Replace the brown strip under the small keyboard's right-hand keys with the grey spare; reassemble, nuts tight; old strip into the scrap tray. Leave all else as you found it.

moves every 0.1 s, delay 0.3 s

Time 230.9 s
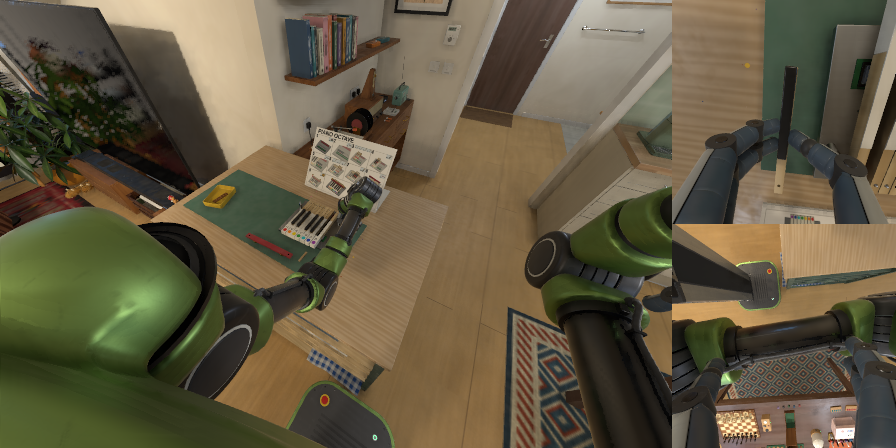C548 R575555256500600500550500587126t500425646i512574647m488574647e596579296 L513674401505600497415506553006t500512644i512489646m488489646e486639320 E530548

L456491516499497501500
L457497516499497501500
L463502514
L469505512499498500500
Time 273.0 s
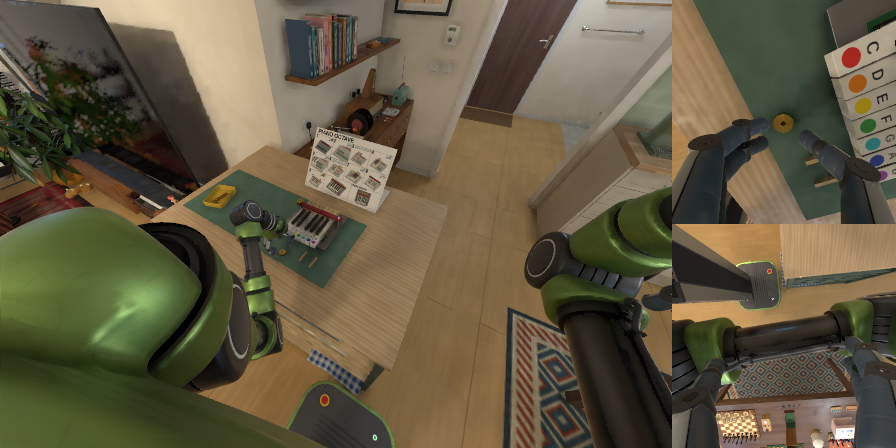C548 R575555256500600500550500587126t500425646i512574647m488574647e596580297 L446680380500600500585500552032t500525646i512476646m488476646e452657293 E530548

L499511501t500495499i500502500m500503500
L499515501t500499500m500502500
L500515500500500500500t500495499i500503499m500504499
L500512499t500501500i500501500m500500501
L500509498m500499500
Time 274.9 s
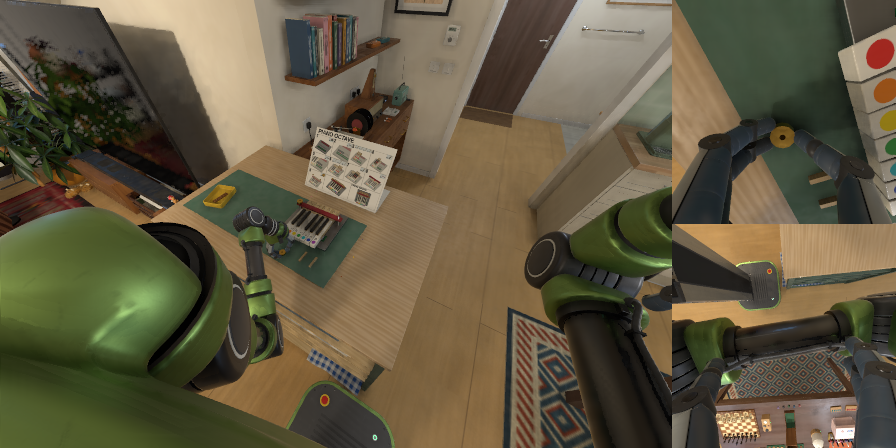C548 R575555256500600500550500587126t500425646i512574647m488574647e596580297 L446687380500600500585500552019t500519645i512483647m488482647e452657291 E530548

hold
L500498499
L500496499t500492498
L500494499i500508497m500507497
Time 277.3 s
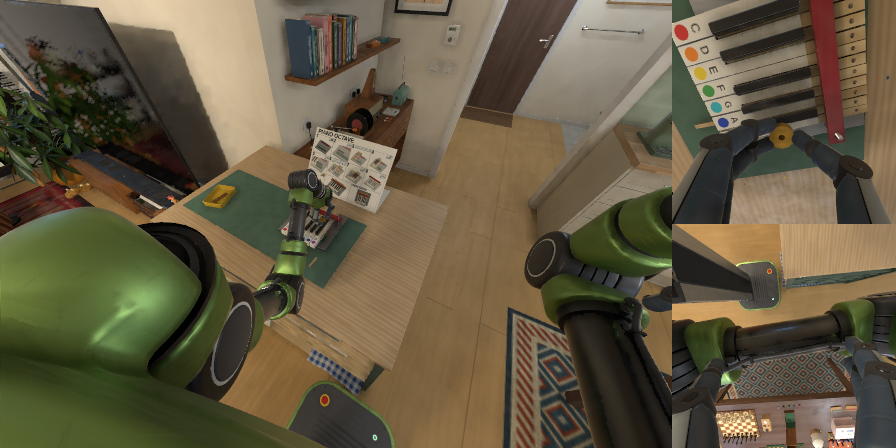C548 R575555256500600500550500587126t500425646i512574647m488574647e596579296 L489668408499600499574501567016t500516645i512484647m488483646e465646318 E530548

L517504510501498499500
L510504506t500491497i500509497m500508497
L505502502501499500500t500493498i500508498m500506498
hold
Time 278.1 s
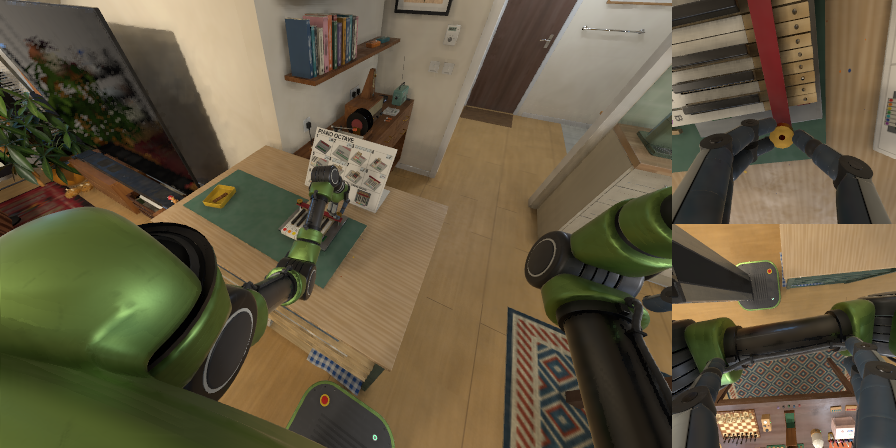C548 R575555256500600500550500587126t500425646i512574647m488574647e596579296 L503670417500600500569500572016t500517645i512484647m488483646e472640324 E530548

L499501500
L499502500
L499503499
L500503499
L500503499
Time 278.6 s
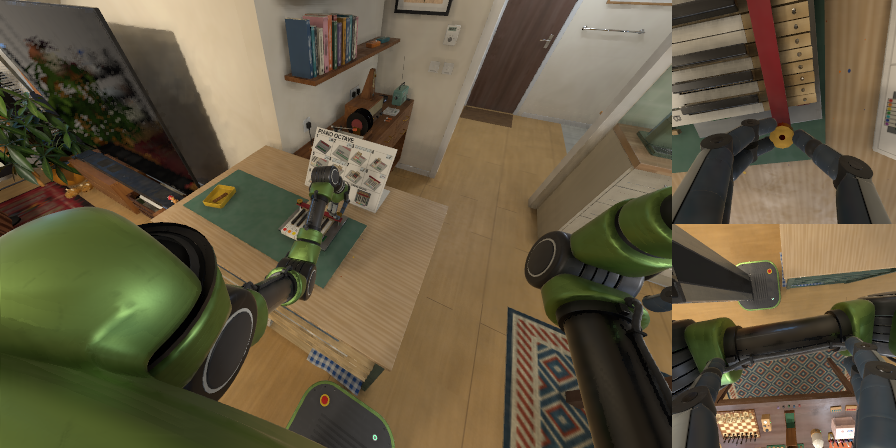C548 R575555256500600500550500587126t500425646i512574647m488574647e596579296 L503670418500600500569500572016t500517645i512484647m488483646e472640324 E530548

L500503499
L500503499
L500502499
L500501499
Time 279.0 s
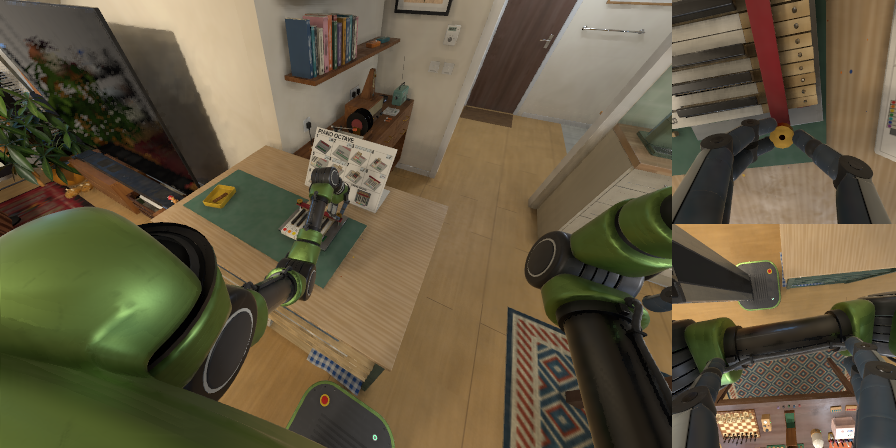C548 R575555256500600500550500587126t500425646i512574647m488574647e596579296 L503672418500600500569500572016t500517645i512484647m488483646e472640324 E530548

hold
hold
L499500506499500501500t500493497i500506497m500505498
L497501511t500497499i500503499m500502499
L491500512499500501500t500501500i500499500m500501500
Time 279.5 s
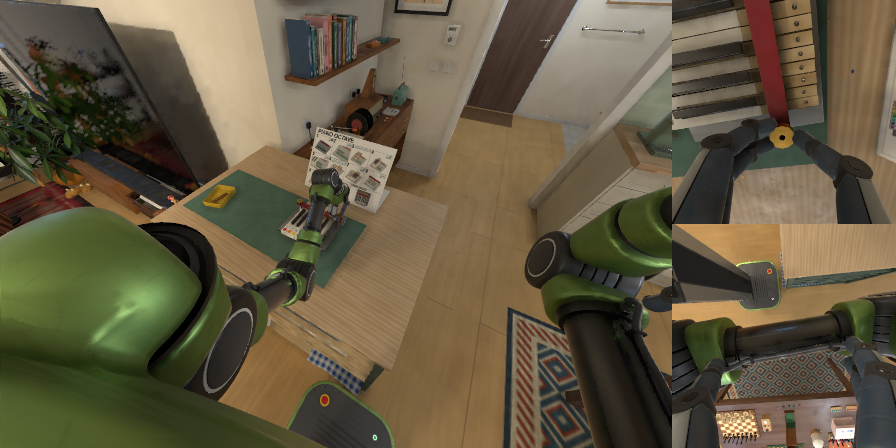C548 R575555256500600500550500587126t500425646i512574647m488574647e596579297 L503673418500600500569500572016t500517645i512484647m488483646e472640324 E530548

L484499508t500503501i500499501m500502500
L487499498i500497501m500504499
L494499487i500498500
L507500478i500498499m500502499
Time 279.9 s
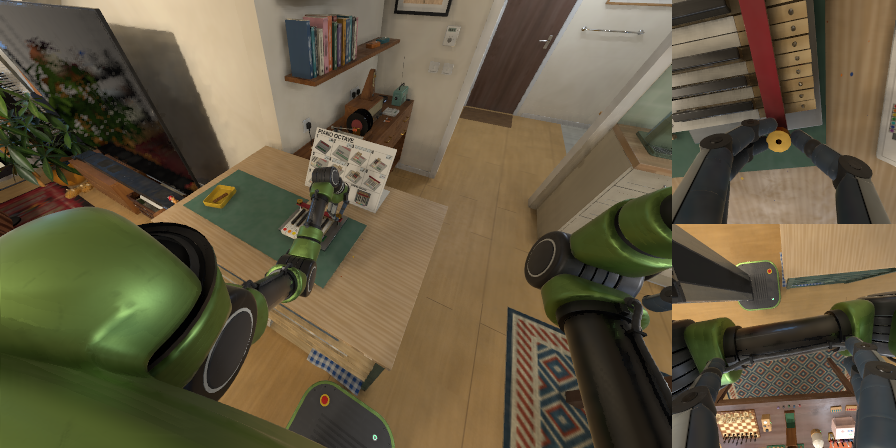C548 R575555256500600500550500587126t500425646i512574647m488574647e596580297 L502673421499600498569502572017t500516644i512485647m488477647e472638327 E530548

L517499475m500501500
L523500479i500499500
L523499486t500493498
L515498501t500493498
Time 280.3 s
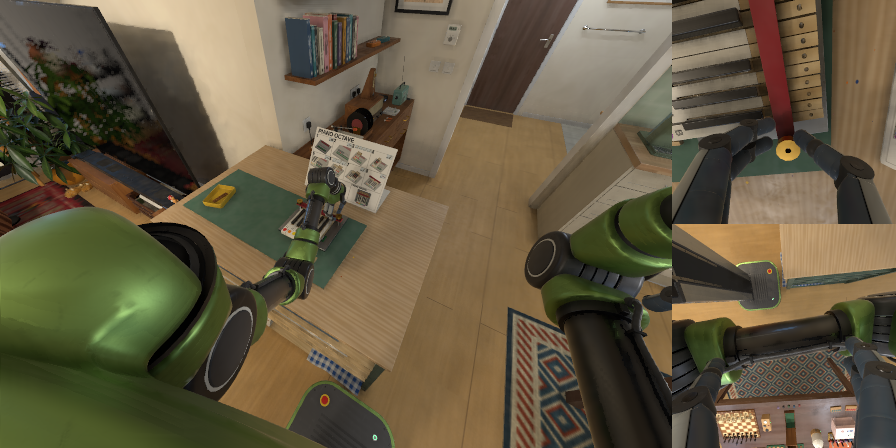C548 R575555256500600500550500587126t500425646i512574647m488574647e596579296 L500673417499600499569501572025t500523646i512482647m488481646e471641322 E530548

L505498513t500497499
L492501521t500500501
L482501523t500501500i500503499
L478501518t500501500i500508498
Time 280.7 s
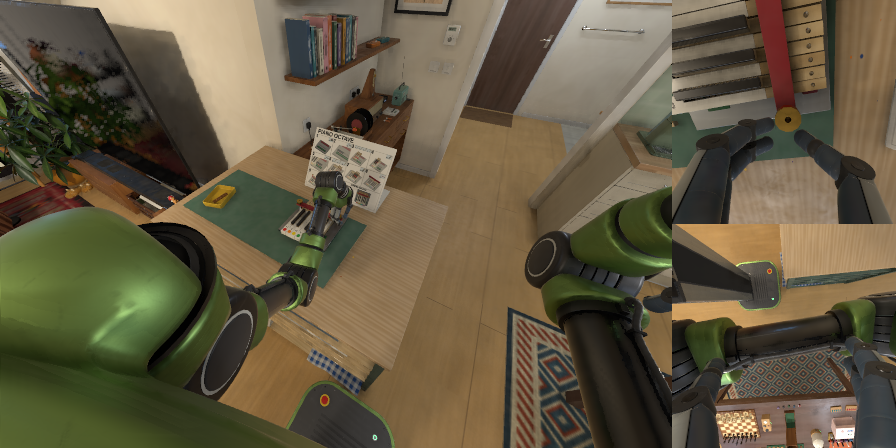C548 R575555256500600500550500587126t500425646i512574647m488574647e596579297 L507673414499600499569502572021t500519645i512481647m488482646e473642322 E530548

L477498510i500509498
L484499497i500504499m500508498
L494499486i500501500m500508498
L507500478i500499500m500503499
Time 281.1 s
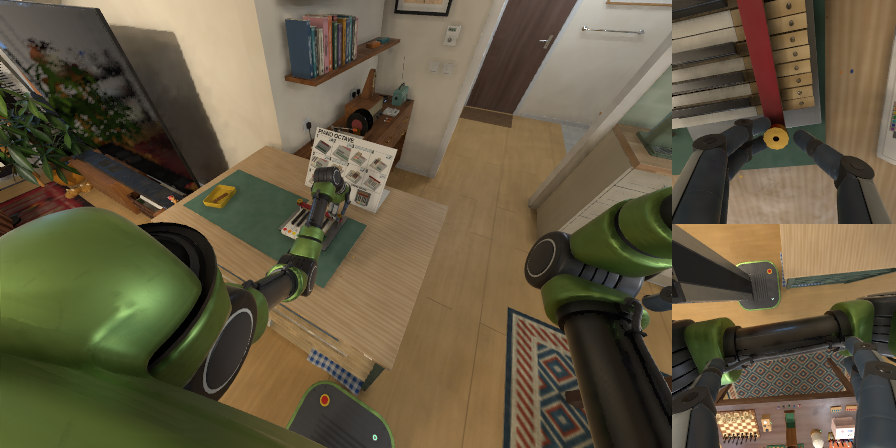C548 R575555256500600500550500587126t500425646i512574647m488574647e596580297 L502673421499600498569502572024t500519645i512480647m488475648e471638328 E530548

L517500476
L523500480t500498500m500499500
L522499486t500493499
L514498501t500493499
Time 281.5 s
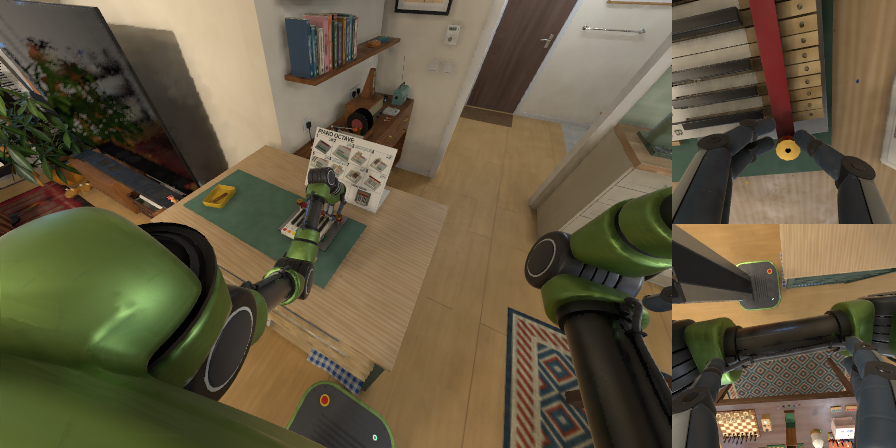C548 R575555256500600500550500587126t500425646i512574647m488574647e596579296 L500673417499600499569501572024t500524646i512482646m488483646e471641322 E530548

L505498513t500498499
L493501521
L483501523t500501500
L478501518i500508499
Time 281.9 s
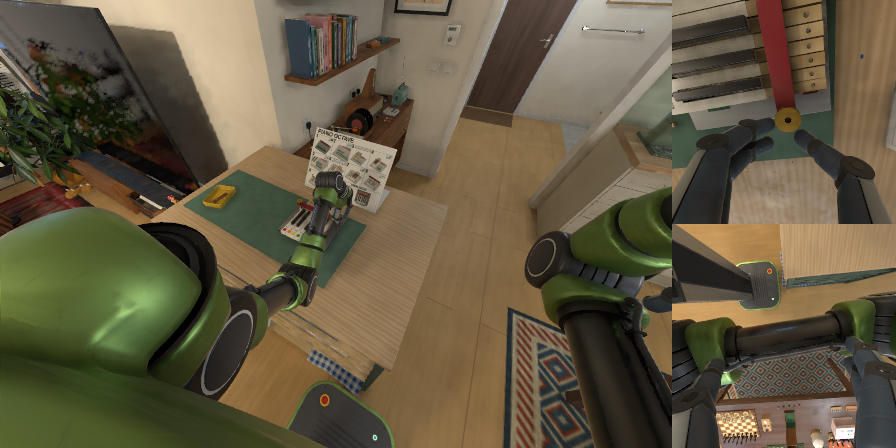C548 R575555256500600500550500587126t500425646i512574647m488574647e596579297 L507673415499600499569502572020t500519645i512481647m488482646e473641323 E530548

L477498510i500509498m500501500
L484499497i500504499m500507499
L494499486i500501500m500508499
L507500477i500499500m500504499
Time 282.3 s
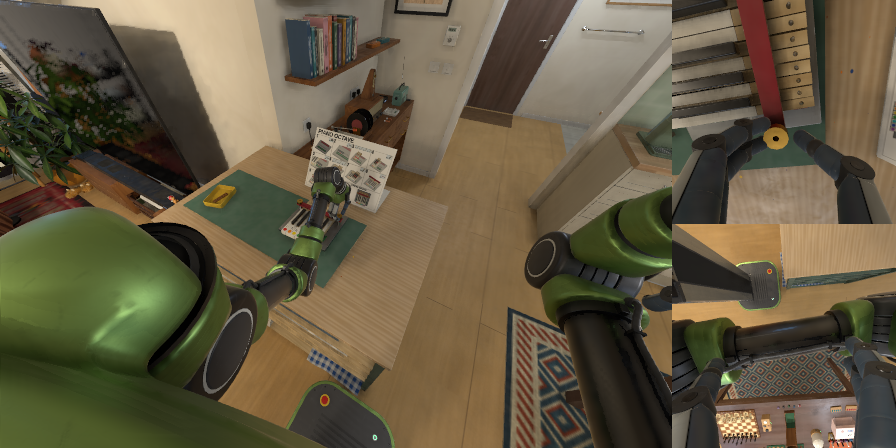C548 R575555256500600500550500587126t500425646i512574647m488574647e596580297 L503673421499600498569503572025t500519645i512479647m488475647e472638327 E530548

L516499476m500501500
L523500480i500499500m500499500
L522500487t500493498
L515498501t500493498
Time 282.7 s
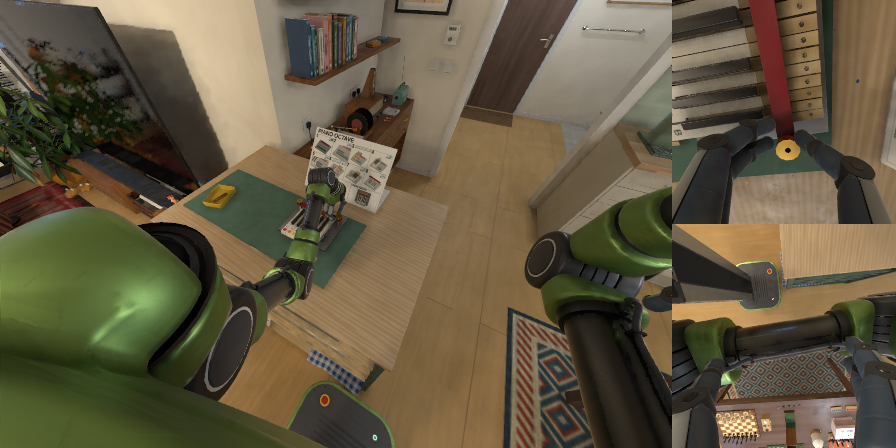C548 R575555256500600500550500587126t500425646i512574647m488574647e596579296 L500673417499600499569501572024t500524646i512482646m488483646e471641322 E530548

L505498513t500498499
L493500521
L482501523t500501500
L477501518t500501501i500508499
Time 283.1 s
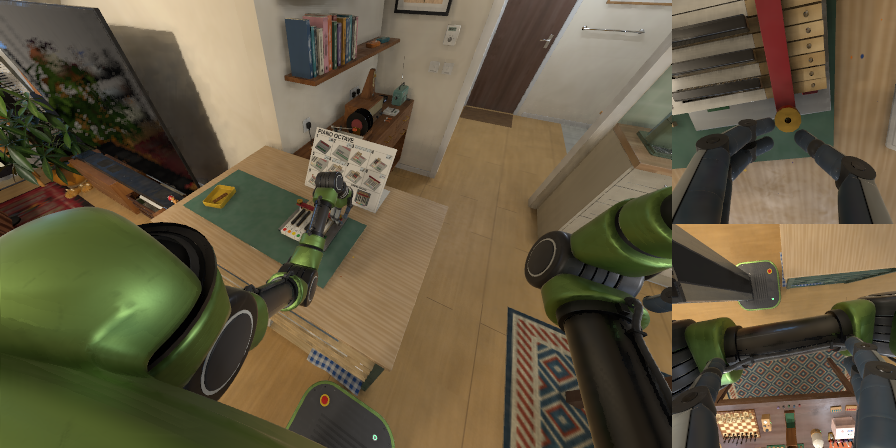C548 R575555256500600500550500587126t500425646i512574647m488574647e596579297 L506673414499600499569502572020t500519645i512482646m488482646e473642322 E530548

L477499510i500510498
L484499497i500504500m500507499
L494499486i500501500m500508499
L507500477i500499500m500503499
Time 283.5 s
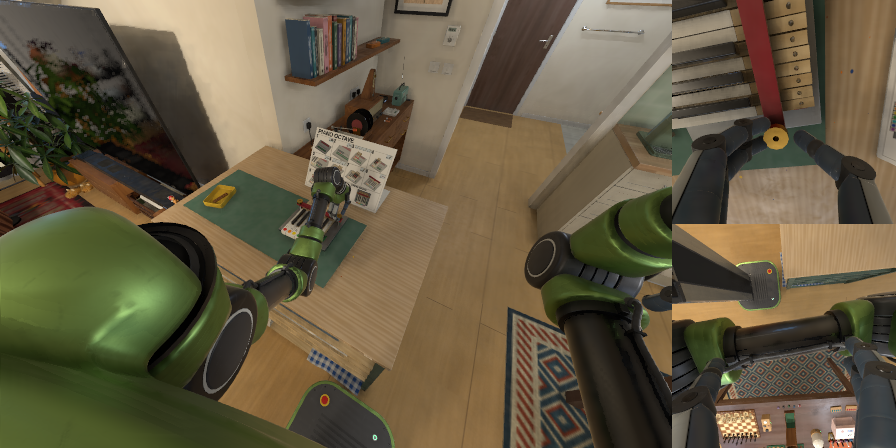C548 R575555256500600500550500587126t500425646i512574647m488574647e596580297 L503673421499600498569502572025t500519645i512479647m488475648e472638327 E530548

L517500476i500499500m500501500
L523500480m500499500
L523499486t500493498
L515497493t500493498
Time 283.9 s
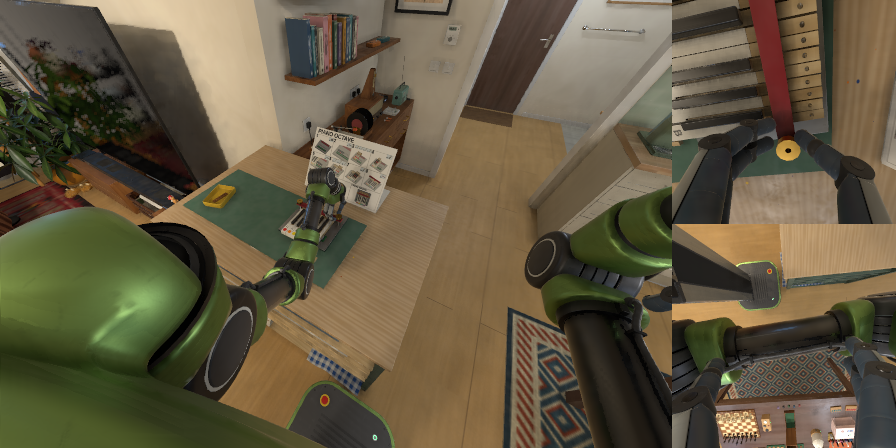C548 R575555256500600500550500587126t500425646i512574647m488574647e596579296 L500673417499600499569501572025t500524647i512482647m488483646e471641322 E530548

L508498498t500497499
Lt500499500
Lt500501500
hold
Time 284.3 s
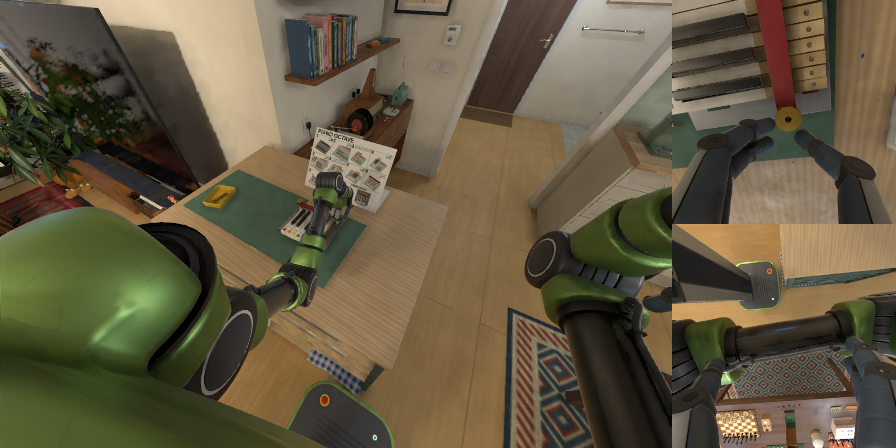C548 R575555256500600500550500587126t500425646i512574647m488574647e596579297 L507673413499600499569502572020t500520645i512482647m488482647e473642321 E530548

L499499500
L499499506
L497499514
L490500520
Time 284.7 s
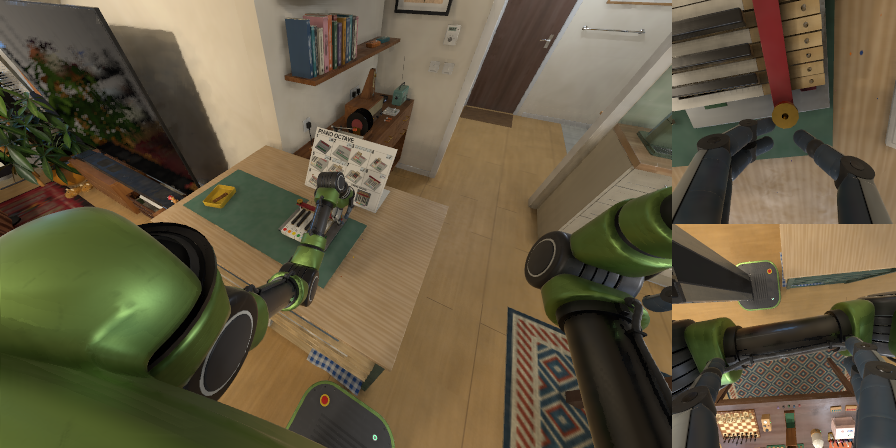C548 R575555256500600500550500587126t500425646i512574647m488574647e596579296 L507673413499600499569502572020t500519645i512482647m488482647e473642321 E530548

L482500523
L478500518i500508498
L478499510i500509498
L485499498i500504499m500508498
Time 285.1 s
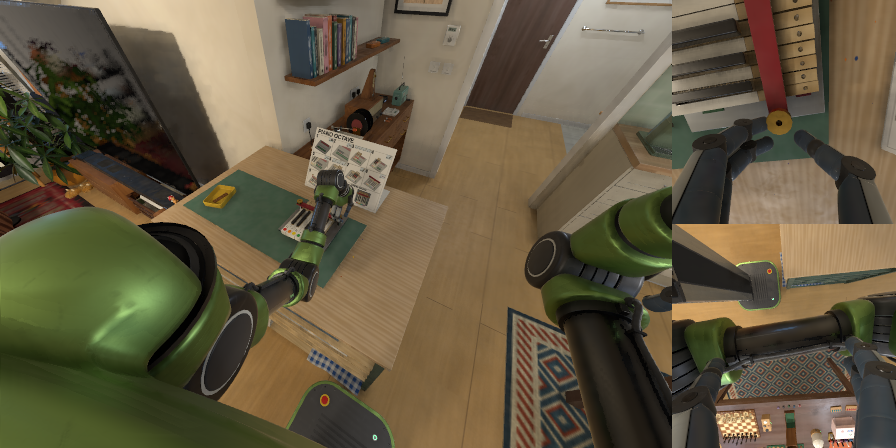C548 R575555256500600500550500587126t500425646i512574647m488574647e596579297 L506673417498600498569503572024t500520645i512474648m488482647e473640325 E530548

L494499486i500501500m500508498
L507500478i500499500m500504499
L517500476m500501500
L523500480m500499500
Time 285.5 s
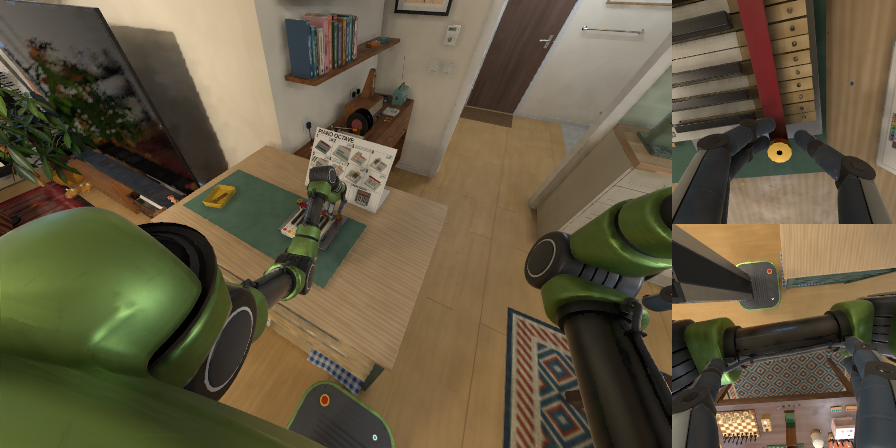C548 R575555256500600500550500587126t500425646i512574647m488574647e596580296 L499674421499600498569502572021t500520645i512483646m488479647e471638327 E530548

L523500487t500494499
L515498501t500493499
L505498513t500497500
L492500520t500499500
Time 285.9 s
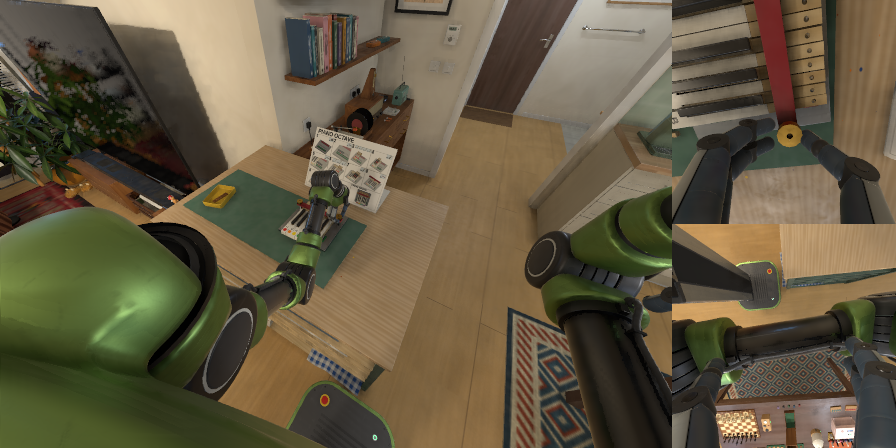C548 R575555256500600500550500587126t500425646i512574647m488574647e596579296 L504674414499600499569502572025t500524646i512482646m488483646e472642321 E530548

L482501523t500501500
L478500518i500509498
L477499510i500509498
L484499498i500504499m500508499
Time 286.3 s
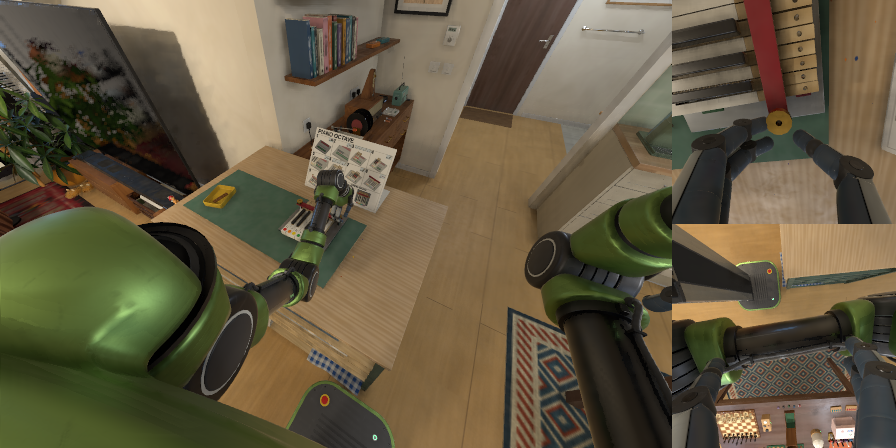C548 R575555256500600500550500587126t500425646i512574647m488574647e596579297 L506674417498600498569502572023t500518645i512474648m488482646e473640325 E530548

L494499486i500501500m500508499
L507500478i500499500m500504499
L517500476m500501500
L523500480m500499501
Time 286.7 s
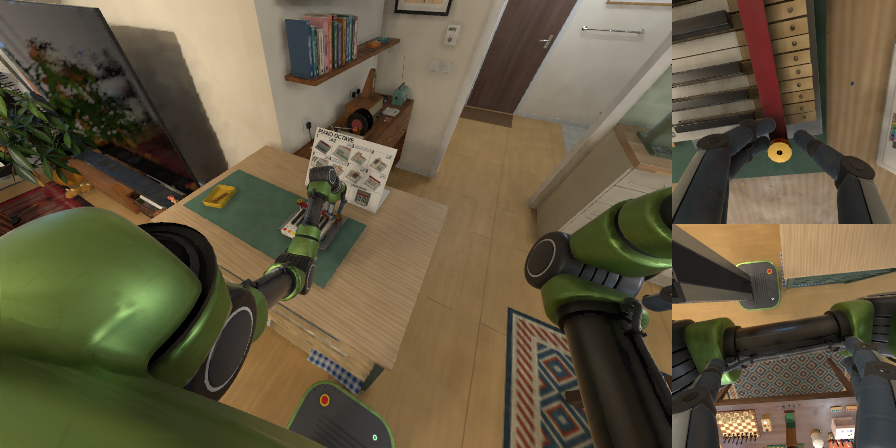C548 R575555256500600500550500587126t500425646i512574647m488574647e596580296 L499674421499600498569502572021t500519645i512483646m488479647e471638327 E530548

L523499487t500494499m500498501
L515498501t500493498m500499500
L505498513t500498500
L492501520
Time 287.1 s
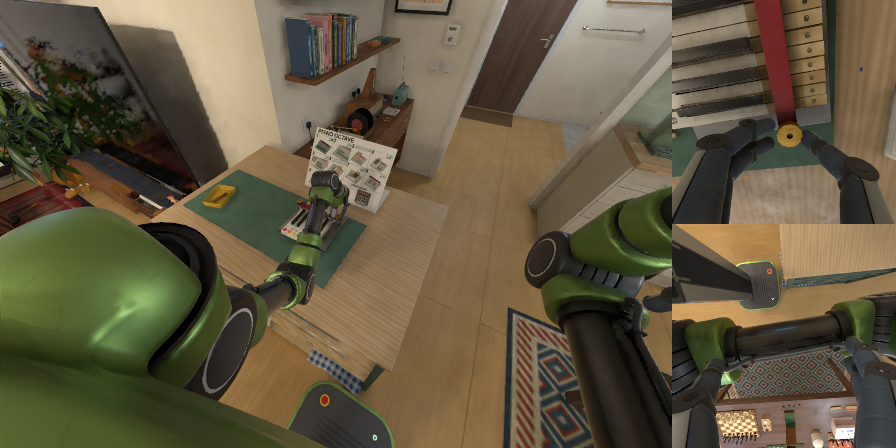C548 R575555256500600500550500587126t500425646i512574647m488574647e596579296 L504674414499600499569502572023t500522646i512482646m488482647e472642321 E530548

L482501523
L478501518t500501500i500508499
L477499510i500510499
L484499498i500504500m500508499
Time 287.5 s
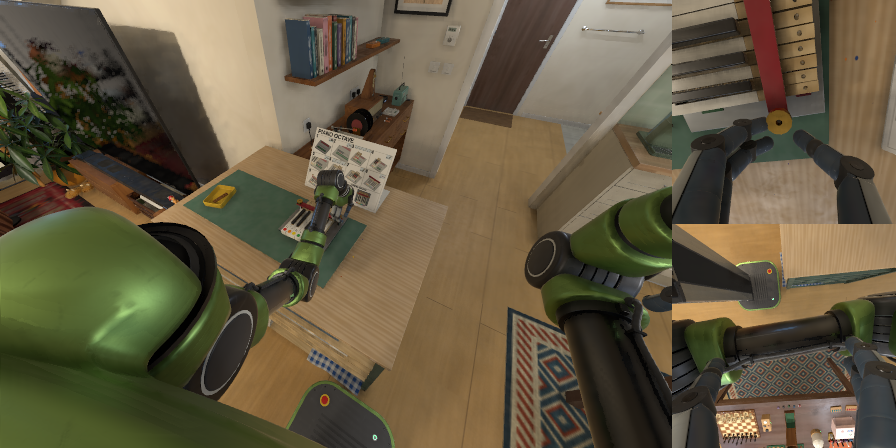C548 R575555256500600500550500587126t500425646i512574647m488574647e596579297 L506674417498600498569502572024t500519645i512474648m488482647e473640325 E530548

L494499487i500501500m500508498
L507500478i500499500m500504499
L516500476i500498500m500501500
L522499480i500499500m500499501
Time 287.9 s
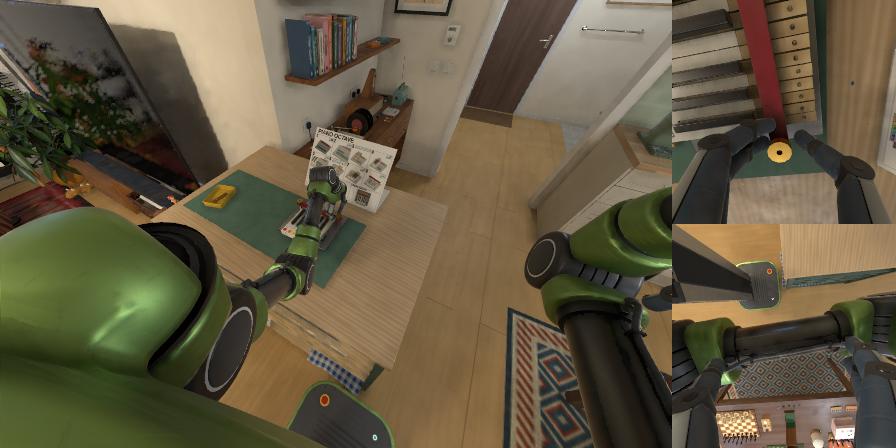C548 R575555256500600500550500587126t500425646i512574647m488574647e596580296 L499674421499600498569502572021t500520645i512483647m488479647e471638327 E530548

L522499487t500494499m500499500
L515498501t500493499m500499500
L506499513t500497500
L493500521t500499500
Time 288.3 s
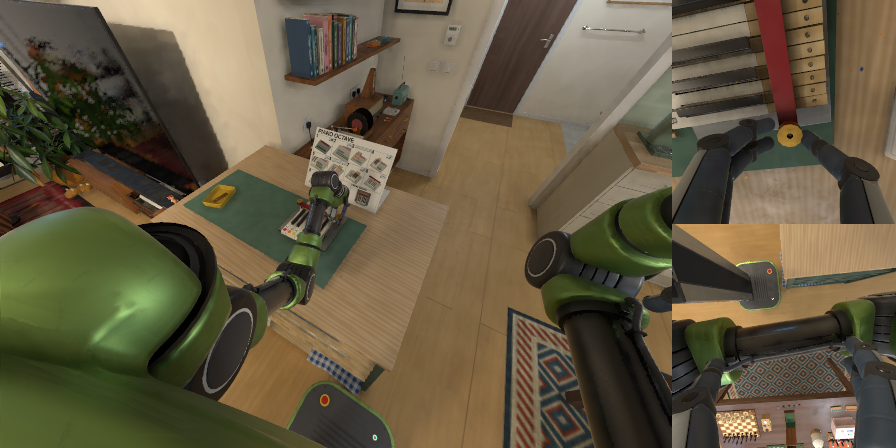C548 R575555256500600500550500587126t500425646i512574647m488574647e596579296 L503674414499600499569502572025t500525646i512482647m488482647e472642321 E530548

L482501523t500501500
L477500518i500509498
L477499510i500510498
L484499498i500510498m500507499
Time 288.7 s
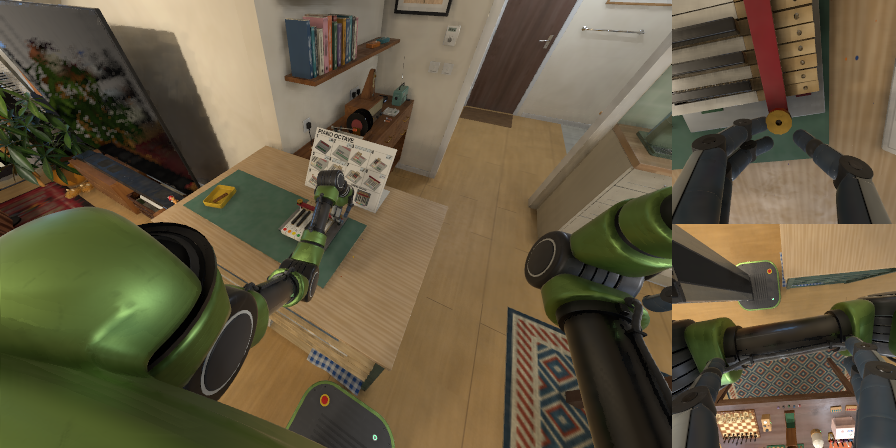C548 R575555256500600500550500587126t500425646i512574647m488574647e596579297 L506674417498600498569503572023t500519646i512474648m488482647e473640325 E530548

L494500487i500504499m500508498
L506500478i500499500m500504499
L516500476m500501500
L523500480m500499500
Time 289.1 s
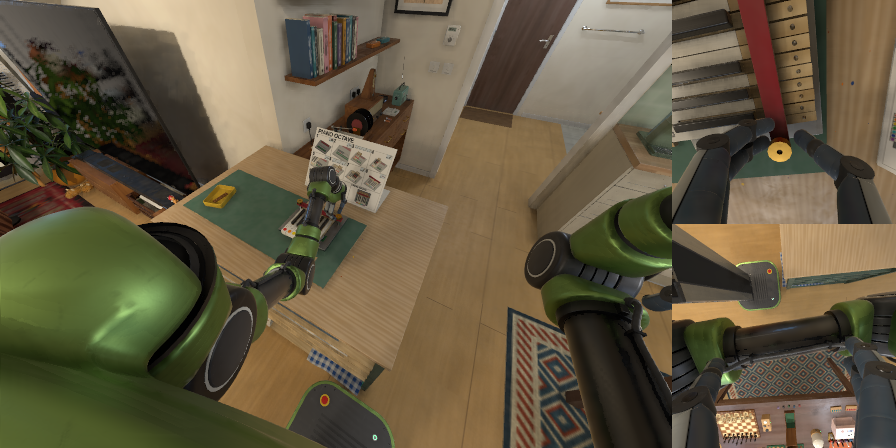C548 R575555256500600500550500587126t500425646i512574647m488574647e596580296 L500674421499600498569502572021t500519646i512483646m488479647e471638327 E530548

L523499487t500494498
L515498501t500493498m500499500
L505498513t500497499
L492501521t500499500
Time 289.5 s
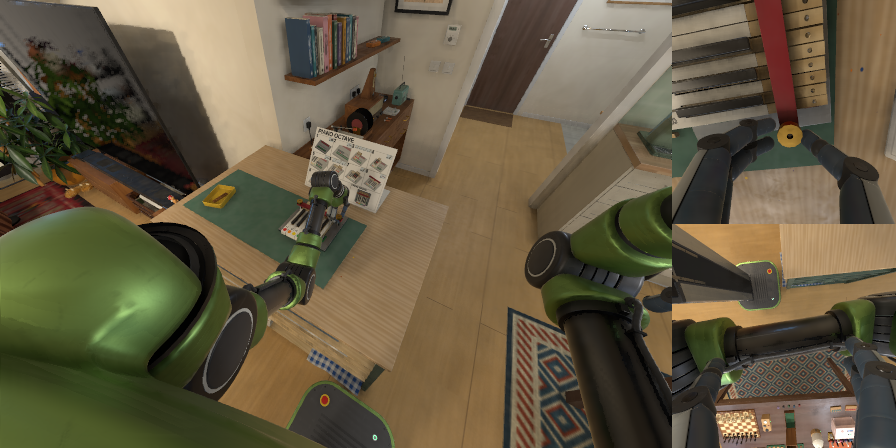C548 R575555256500600500550500587126t500425646i512574647m488574647e596579296 L503674414499600499569502572025t500525647i512482646m488482646e472642321 E530548

L482501523t500501500
L478500518i500508498
L477499510i500510498
L484499499i500509498m500507499
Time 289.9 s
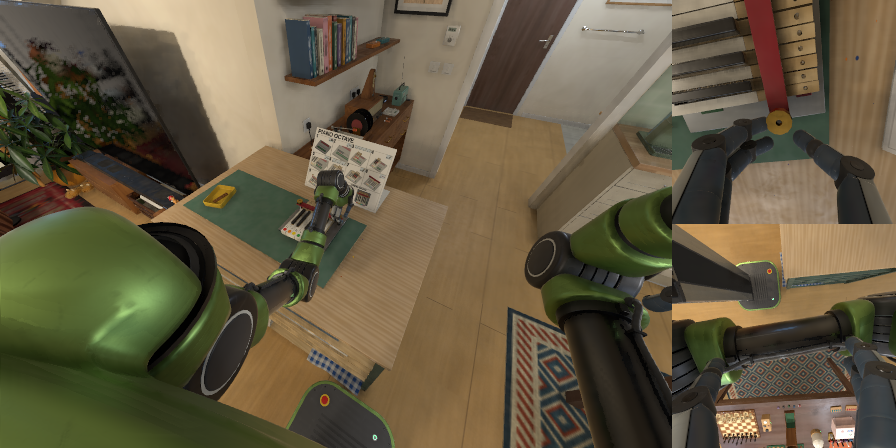C548 R575555256500600500550500587126t500425646i512574647m488574647e596580297 L505674419498600498569502572024t500519645i512474648m488482646e473639326 E530548

L494499487i500509498m500507499
L507499479i500508498m500503500
L516499476i500502500m500501500
L522499480t500498500i500498501m500499500
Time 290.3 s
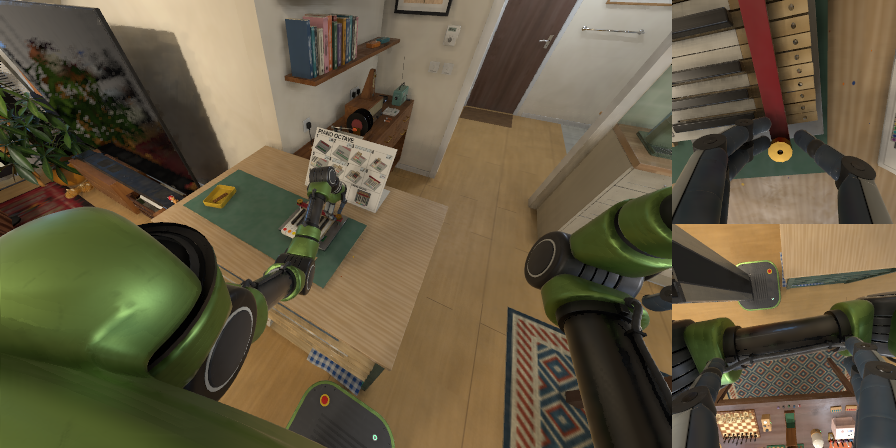C548 R575555256500600500550500587126t500425646i512574647m488574647e596580297 L499674421499600498569502572023t500519645i512479647m488480647e471638327 E530548

L522499487t500494499i500496501
L515498500t500493499
L506499513t500497500
L493500521t500499500
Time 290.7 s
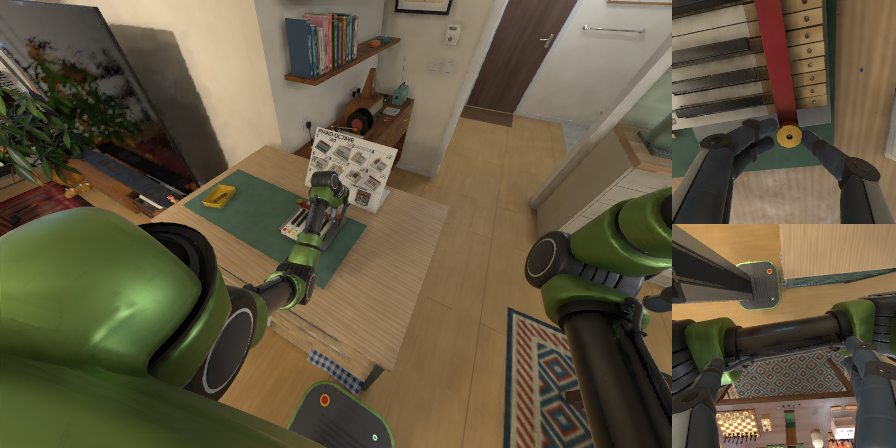C548 R575555256500600500550500587126t500425646i512574647m488574647e596579296 L503674414499600499569502572024t500525646i512485646m488482647e472642321 E530548

L483501523t500501500i500504499
L477499518i500509498
L477498510i500511497
L482498499i500509497m500506498
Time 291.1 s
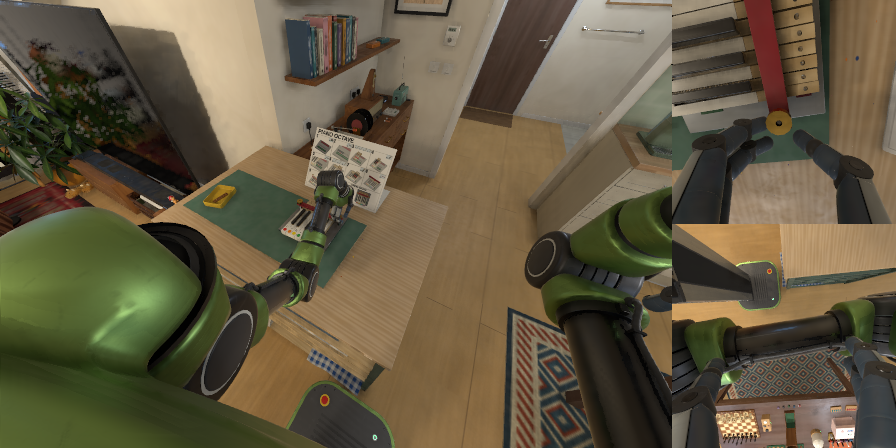C548 R575555256500600500550500587126t500425646i512574647m488574647e596579297 L506674417498600498569502572023t500518645i512474648m488481647e473640325 E530548

L493499488i500509497m500506498
L505500486501500499500i500504499m500503499
L514499490502500499500i500498501m500501500
L515500493m500499501
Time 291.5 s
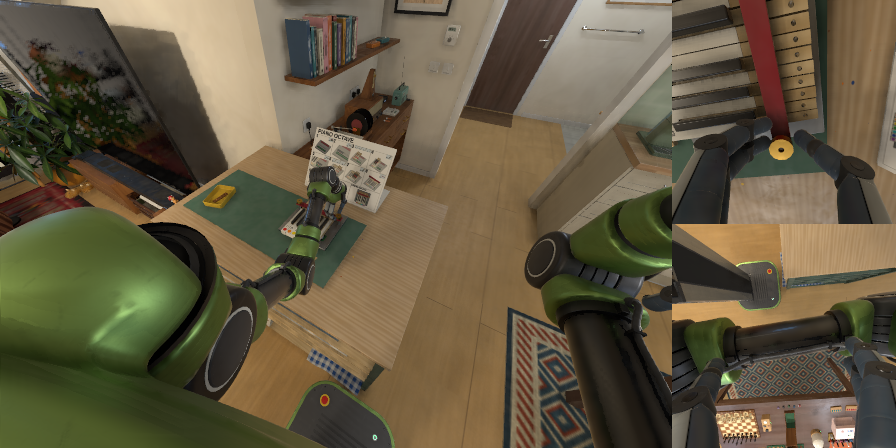C548 R575555256500600500550500587126t500425646i512574647m488574647e596580297 L500674421499600498569502572022t500519645i512481646m488480647e471638327 E530548

Li500497501
Lt500497499
hold
Lt500497500
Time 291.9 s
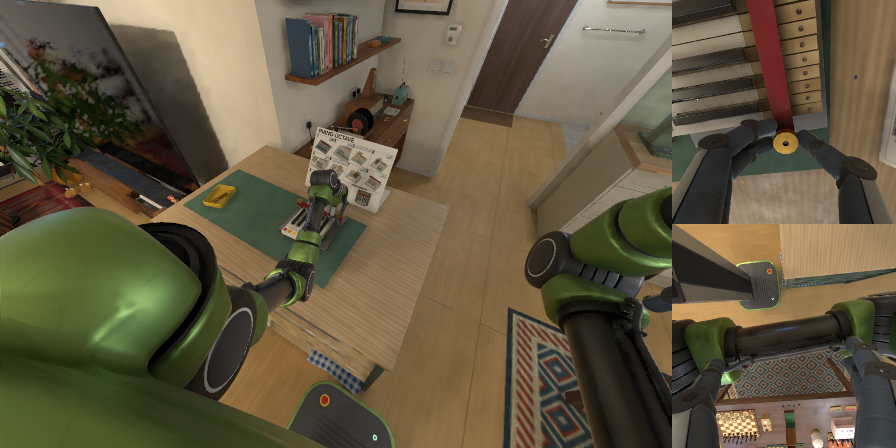C548 R575555256500600500550500587126t500425646i512574647m488574647e596579296 L503674417500600500569500572022t500521646i512483646m488482647e472641323 E530548

Lt500499500m500505500
Lm500506500
Lt500501500m500506500
Lm500506500
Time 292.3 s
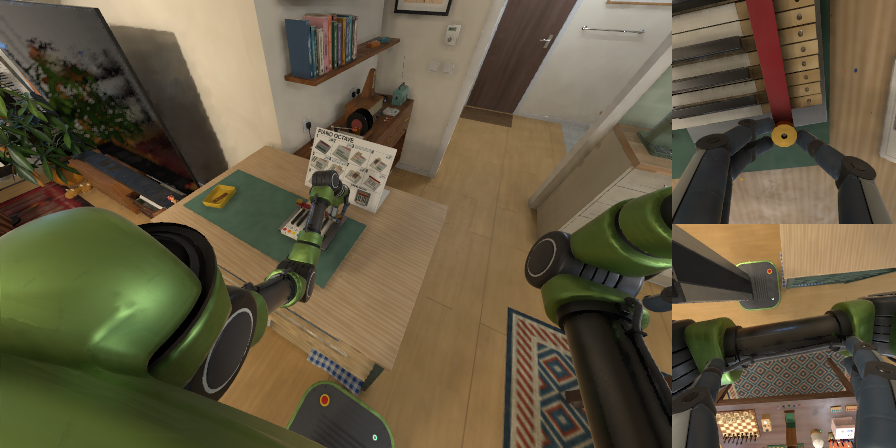C548 R575555256500600500550500587126t500425646i512574647m488574647e596579296 L503674418500600500569500572022t500520645i512481646m488481647e472641323 E530548

Lm500506500
Lt500495498i500503499m500504498
Lt500487495i500509497m500509496
Lt500484494i500511497m500511495
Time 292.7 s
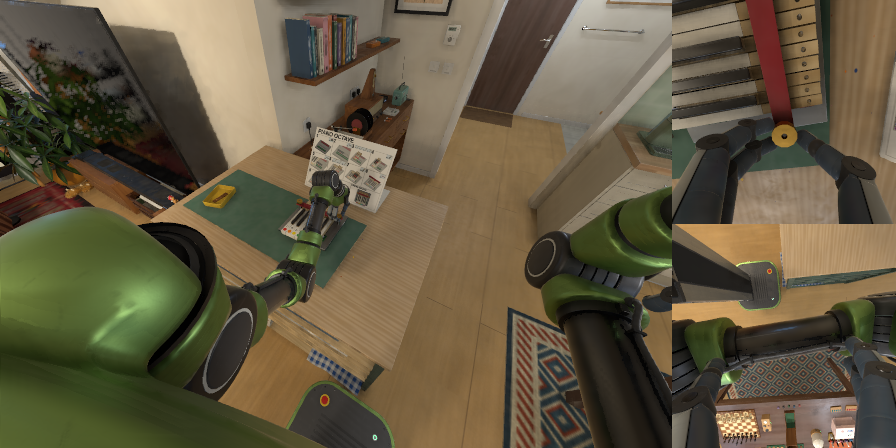C548 R575555256500600500550500587126t500425646i512574647m488574647e596579296 L503674418500600500569500572020t500521646i512481646m488488648e472641323 E530548

L500499499500501500500t500487496i500508498m500509496
L500498500500508500500t500485495i500510497m500511495
L500498501500515500500t500483493i500512495m500513493
L500498501500521499500m500513494
L500498501501523499500t500483493i500515495m500514494
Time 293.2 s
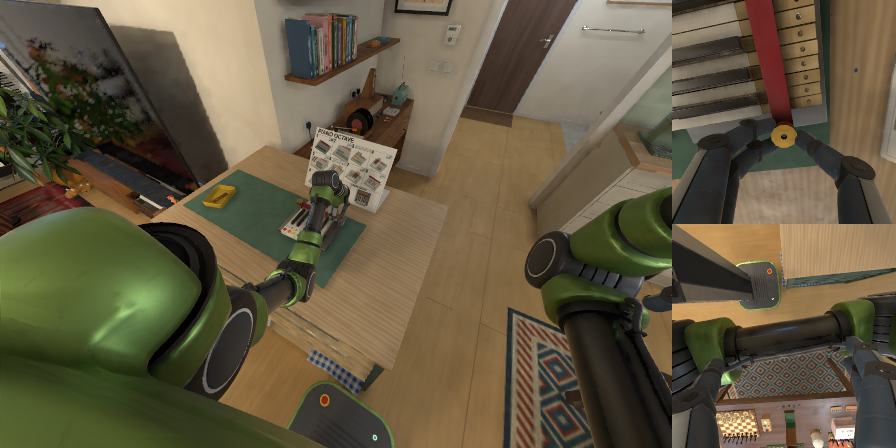C548 R575555256500600500550500587126t500425646i512574647m488574647e596579296 L503675418499600500570501572016t500519645i512483646m488488647e471641323 E530548

L499498501501524499500t500481492i500519493m500516493
L499498501501523500500t500479490i500523491m500517492
L498499502501516500500t500479490i500526489
Li500528488m500511495
